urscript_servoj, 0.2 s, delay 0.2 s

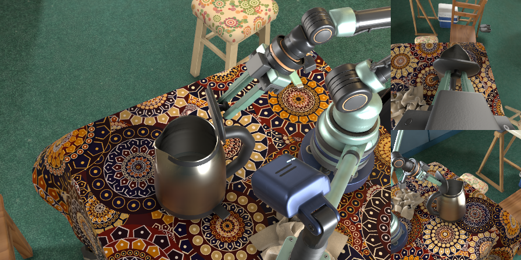R joints -40 -56 147 51 -7, 220 183 1078, 48 40 -78, 70 -71 7, 23. Camera -9 736 1844, 27 -51 -82, -88 -48 0
servoj([-0.6939, -0.9802, 2.5591, 0.8941, -0.1155])
rq_move(181)

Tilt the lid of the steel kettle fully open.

servoj([-0.6940, -0.9814, 2.5599, 0.8937, -0.1154])
rq_move(95)
